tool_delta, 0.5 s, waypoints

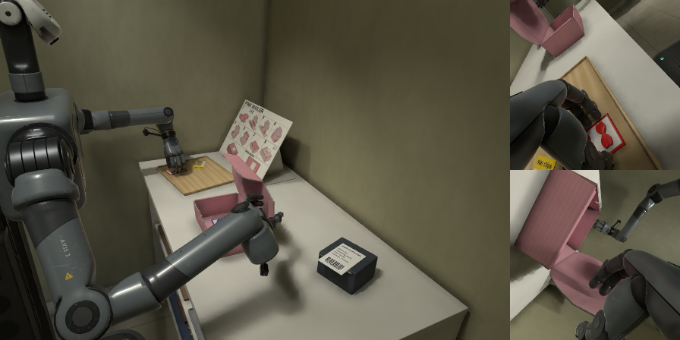R 55 516 839, 60 15 79, -80 2 60, 50, tips 17 13 124, 27 80 125, 6 80 124, -16 80 121. L -345 659 1411, 0 100 0, -58 0 82, 46, tips 17 -14 123, 26 -77 124, 6 -76 124, -15 -75 120. Base. Camera 681, 1 42 91, 100 -3 0

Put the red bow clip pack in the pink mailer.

R500500501500500500499t500500500i500500500m500500500r500500500 L500500455500500500485t501484498i499508499m500506499r500502499 B500500500
